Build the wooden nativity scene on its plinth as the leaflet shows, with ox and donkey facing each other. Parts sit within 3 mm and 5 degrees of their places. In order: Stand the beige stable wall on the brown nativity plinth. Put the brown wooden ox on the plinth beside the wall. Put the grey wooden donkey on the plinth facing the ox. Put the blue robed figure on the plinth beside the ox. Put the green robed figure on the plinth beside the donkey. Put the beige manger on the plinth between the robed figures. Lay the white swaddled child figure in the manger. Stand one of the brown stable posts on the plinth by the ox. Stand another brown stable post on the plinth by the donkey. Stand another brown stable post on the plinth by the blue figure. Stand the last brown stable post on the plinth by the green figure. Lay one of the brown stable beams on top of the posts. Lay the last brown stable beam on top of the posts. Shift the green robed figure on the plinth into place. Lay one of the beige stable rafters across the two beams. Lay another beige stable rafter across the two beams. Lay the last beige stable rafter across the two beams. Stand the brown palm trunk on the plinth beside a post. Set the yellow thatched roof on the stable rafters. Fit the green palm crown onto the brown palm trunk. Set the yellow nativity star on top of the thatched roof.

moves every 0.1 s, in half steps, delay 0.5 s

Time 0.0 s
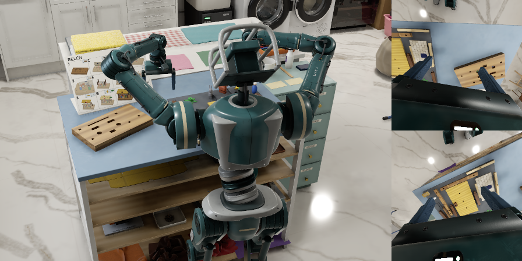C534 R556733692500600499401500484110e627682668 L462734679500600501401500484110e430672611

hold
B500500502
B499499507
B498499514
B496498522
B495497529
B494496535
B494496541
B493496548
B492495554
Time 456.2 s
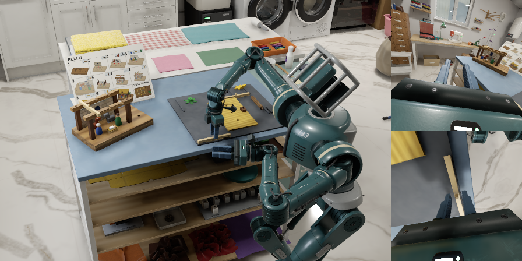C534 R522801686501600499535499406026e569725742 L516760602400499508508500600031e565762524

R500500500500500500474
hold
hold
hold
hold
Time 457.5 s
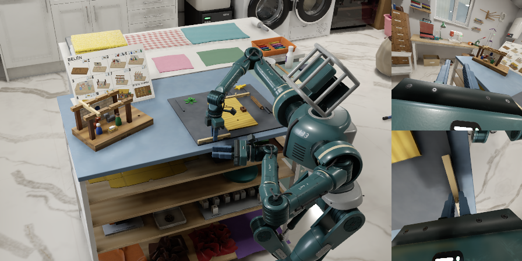C534 R522804686500600499535499406011e568725742 L516760602400499508508500600031e565762524

R478446563500536500500
R473446576502544500500
R470446581502546500500
R470446583502548500500e517510512
R470446585502548500500
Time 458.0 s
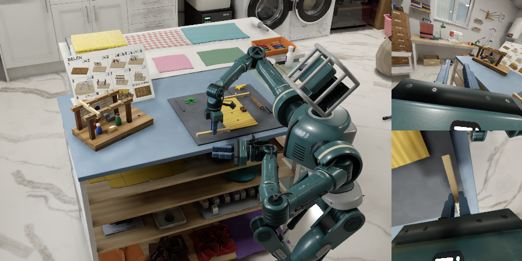C534 R520794691500600499525499403011e573725744 L516760602400499508508500600031e565762524

R468446585502548500500
R468446585502548500500
R470446583502548500500
R470446583502548500500
R470446581502548500500
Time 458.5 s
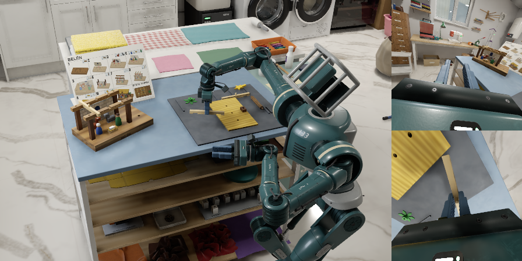C534 R513780711500600499486499401011e578727748 L516759602400499508508500600031e565762524

R472452574502542501500
R480464554502532501500
R486476536502522500500
R492488518
hold
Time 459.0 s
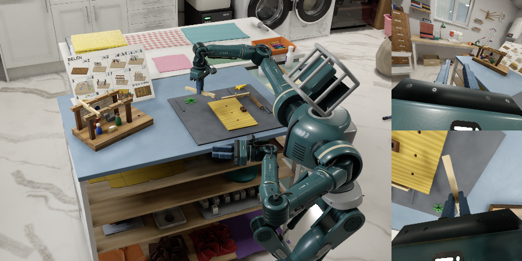C534 R504764736500600499440499420011e577722745 L516760602400499508508500600031e565762524

hold
hold
B502500500
B509501500
B518503500
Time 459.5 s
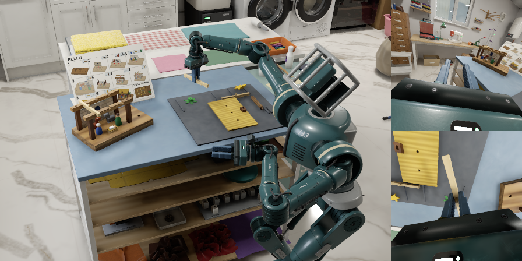C534 R501758745500600500427500431011e574718742 L516760602400499508508500600031e565762524

B527504500
B535505500
B542506500
B549507499
B555507499
B560508500
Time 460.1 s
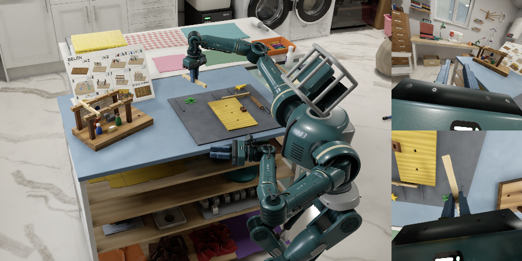C534 R496758743500600500427500431011e568718739 L511759601400499508508500600031e558762521

B564509500
B566510499
B567510499
B568509500
B567509500
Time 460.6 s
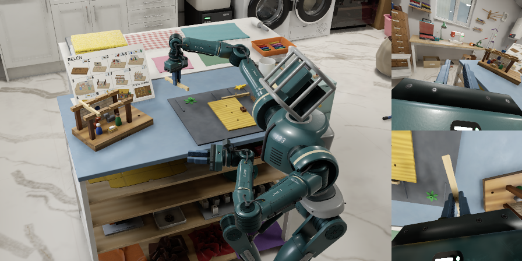C534 R474758736500600500427500431011e548718733 L489759594400499508508500600031e538762515

B565509499
B561509499
B557508500
B551507500
B545506500
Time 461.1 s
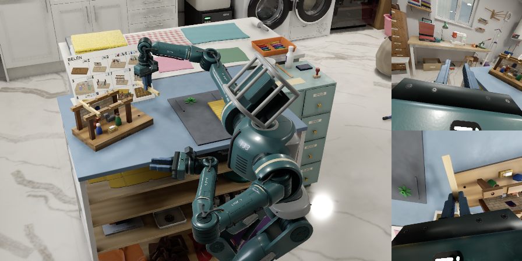C534 R436758723500600500427500431011e506718719 L450760581400499508508500600031e496762501

B537505500
B529504500
B520503500
B512502500
hold
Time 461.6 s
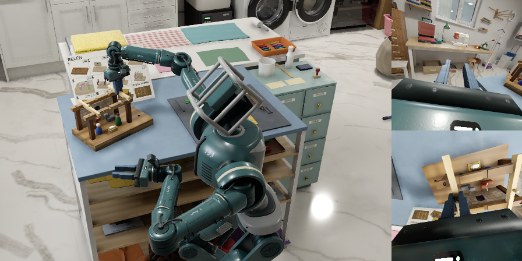C534 R406758713501600500427500432011e477718709 L420760571400500508508500600031e467762491

hold
hold
hold
hold
R498500499495500505500
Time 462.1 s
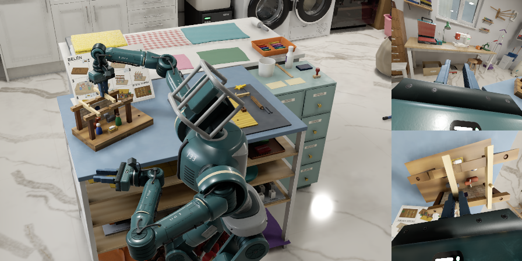C534 R394758709501600500427500432011e468718706 L409760567400500508508500600031e458762488

R495502495489500513500
R490504492480500521500
R488506491475500526500
R488508491475500526500
R490510492480500521500
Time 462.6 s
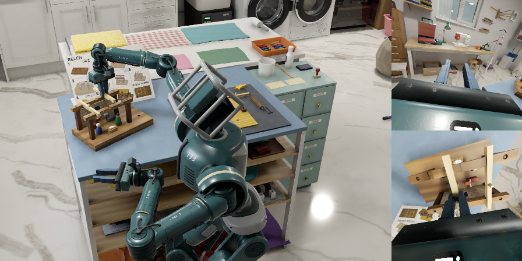C534 R394758709500600500427500432011e468718706 L409760567400499508508500600031e458762488

R495514495487500513500
R498516499494500508500
R498514500
R500510500
hold
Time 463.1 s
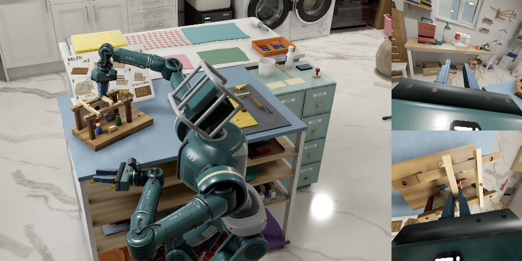C534 R391760707479596480430472434011e475729714 L409760567400499508508500600031e458762488

hold
hold
hold
hold
hold
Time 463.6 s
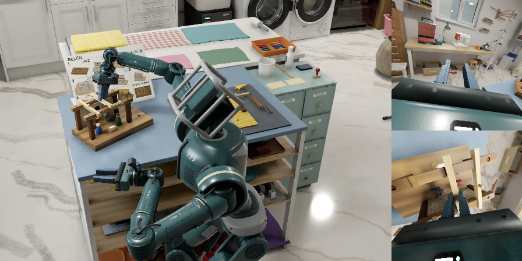C534 R391763706475594476432465436011e477733716 L409760567400499508508500600031e458762488

hold
R502500500
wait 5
R498502500
R498504500500500498500
R498504500
R500506498
R500508498
R500510500
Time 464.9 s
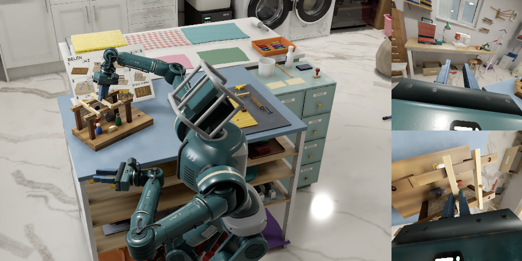C534 R391763706475594476432465436011e477733716 L409760567400499508508500600031e458762488

R500512500
R500510500
R502510501
R503510503500498498500
R505510503
